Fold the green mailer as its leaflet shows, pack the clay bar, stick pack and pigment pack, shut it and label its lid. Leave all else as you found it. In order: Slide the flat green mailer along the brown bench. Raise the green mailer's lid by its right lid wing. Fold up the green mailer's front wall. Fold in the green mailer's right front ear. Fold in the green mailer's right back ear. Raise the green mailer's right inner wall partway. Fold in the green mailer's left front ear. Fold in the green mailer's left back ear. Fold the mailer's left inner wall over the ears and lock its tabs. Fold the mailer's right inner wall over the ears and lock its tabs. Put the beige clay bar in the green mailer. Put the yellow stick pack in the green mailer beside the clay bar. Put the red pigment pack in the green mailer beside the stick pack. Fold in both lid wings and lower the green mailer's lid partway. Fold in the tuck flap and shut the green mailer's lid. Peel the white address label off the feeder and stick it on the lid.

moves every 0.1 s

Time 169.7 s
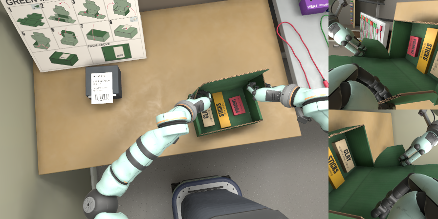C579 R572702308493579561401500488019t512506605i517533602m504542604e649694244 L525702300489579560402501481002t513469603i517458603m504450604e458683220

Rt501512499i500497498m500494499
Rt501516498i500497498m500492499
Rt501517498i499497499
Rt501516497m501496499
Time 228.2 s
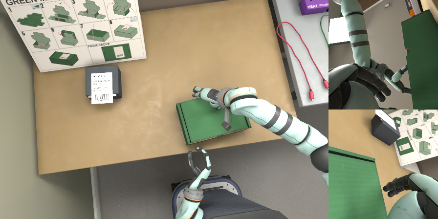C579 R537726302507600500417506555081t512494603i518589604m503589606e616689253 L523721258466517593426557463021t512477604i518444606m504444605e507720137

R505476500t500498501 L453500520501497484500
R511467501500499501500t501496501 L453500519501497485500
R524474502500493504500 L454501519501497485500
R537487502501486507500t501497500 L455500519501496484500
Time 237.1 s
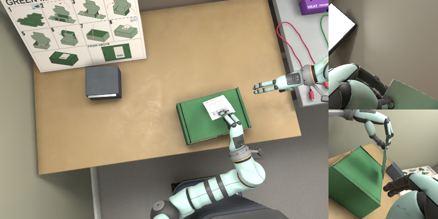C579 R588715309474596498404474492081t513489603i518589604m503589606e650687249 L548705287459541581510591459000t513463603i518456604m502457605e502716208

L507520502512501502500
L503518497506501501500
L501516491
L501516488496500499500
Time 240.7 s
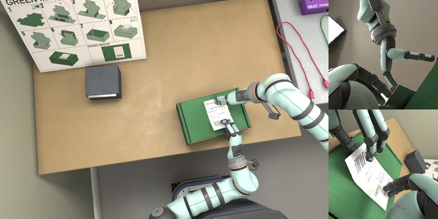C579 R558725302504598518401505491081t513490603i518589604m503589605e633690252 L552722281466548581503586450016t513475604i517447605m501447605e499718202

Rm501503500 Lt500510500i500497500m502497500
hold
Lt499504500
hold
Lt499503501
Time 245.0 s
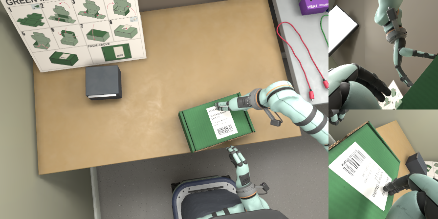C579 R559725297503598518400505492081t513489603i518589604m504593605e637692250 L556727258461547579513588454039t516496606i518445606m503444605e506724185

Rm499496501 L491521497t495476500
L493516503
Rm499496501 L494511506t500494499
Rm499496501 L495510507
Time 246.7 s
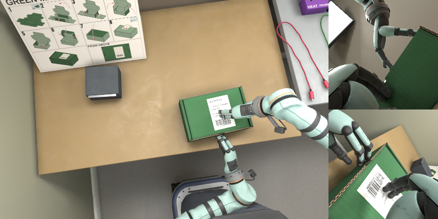C579 R562725291504598518401506488081t513489603i518587604m502587606e641693248 L550736269461548579513588454019t513477604i518447604m503444606e504723189

R504502485500501498500i500502500m506499501 Li500491502
R505502484m505499500 Lm500501500
R505502485499500499500m504500500 Li500491502
R504502487m502500500 Lm500501499
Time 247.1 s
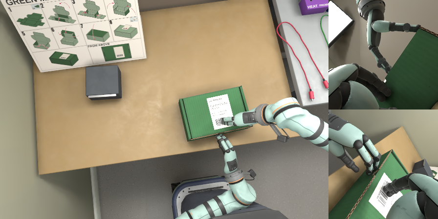C579 R564725285505598519401507489081t513489603i518589604m506588605e645694246 L550736269461548579513588453021t513477604i518444605m503444606e504723189

R502502491m502500501
hold
Rm501500501
hold
Rm500501500
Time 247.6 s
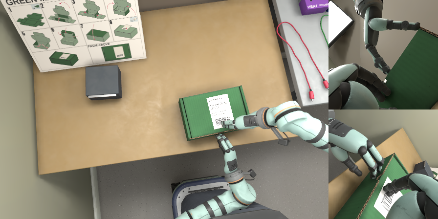C579 R564725283504598518401506489081t513489603i518589604m506589606e646694245 L550736269461548579513588453021t513477604i518443606m503444605e504723189

R501500499500501498500 L498498499t500503500i501491500m500497500
R503492498500503498500m499501500 L495496489t500509500i501484500m500491500e492501496
R506483498500505499500 L490493479t500514500i501479498m500486500e485502489
R515479502498507502500m498500500 L481486478i500490499e477501487
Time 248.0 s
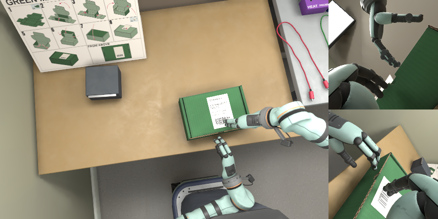C579 R566721283506598517400507495081t513489603i518589604m505590605e648693246 L546734263461548579513587453044t513487604i519426605m503434605e500724187

R525479506495508504500e519493496 L472480483i499499500
R532481510493508506500 L468477487i499505500
R538482514492508507500 L468477489
R541482516492508508500 L480485493i500502500
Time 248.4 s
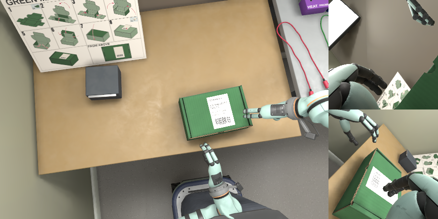C579 R581713288498600506400497508081t513489603i518589604m504590605e659689243 L533725258462548579513587453050t513492604i518429605m503430605e486723182

R538483515493508507500
R523490508496505504500 L500498499
hold
hold
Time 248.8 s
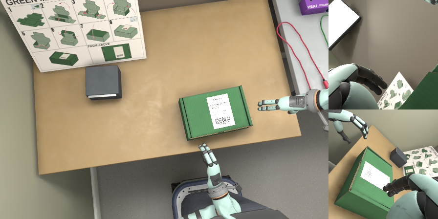C579 R590710291492600501401492514081t513489603i518589604m504590605e665686240 L533724258461548579513588453050t513492604i518429605m503430605e484722181

hold
R499498499500500500500
hold
hold
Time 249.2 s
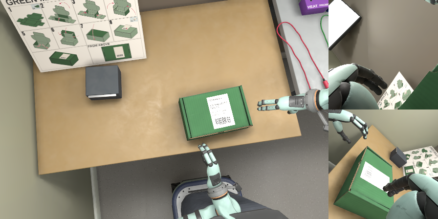C579 R590710291492600501401492514081t513489603i518589604m504590605e665685240 L533724258461548579513588453050t513492604i518429605m503430605e484722181

hold
R499499498
hold
hold
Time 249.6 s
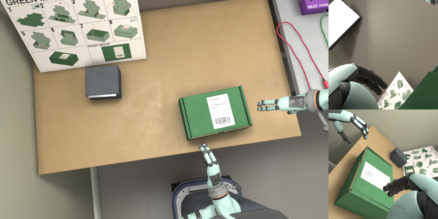C579 R589710291492600501401492514081t513489603i518589604m504590605e665686240 L533724258461548579513588453050t513492604i518429605m503430605e484722181

hold
hold
hold
hold
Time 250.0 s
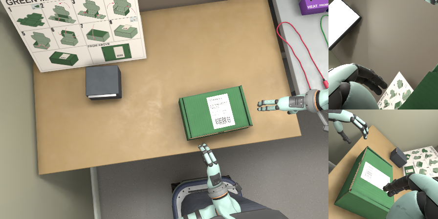C579 R589710291492600501401492514081t513489603i518589604m504590605e665686240 L533724258461548579513588453050t513492604i518429605m503430605e484722181

done
